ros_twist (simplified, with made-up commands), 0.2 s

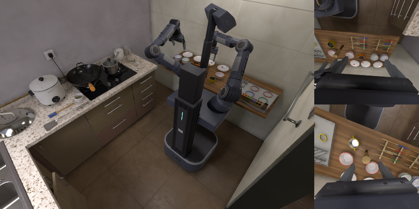R 403 174 950, 1 0 -100, -41 91 0, 70. L 230 404 1076, 34 0 -94, 0 100 0, 110. Base. Camera -914 -439 1782, 49 50 -72, 69 -73 -3

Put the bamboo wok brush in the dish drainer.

right_twist: {linear: {x: 0.020, y: 0.001, z: -0.081}, angular: {x: 0.00, y: 0.04, z: 0.04}}
right_gripper: {position: 0.070}
left_twist: {linear: {x: 0.000, y: 0.000, z: 0.000}, angular: {x: 0.00, y: 0.00, z: 0.00}}
left_gripper: {position: 0.110}
cmd_vel: {linear: {x: 0.000, y: 0.000}, angular: {z: 0.00}}
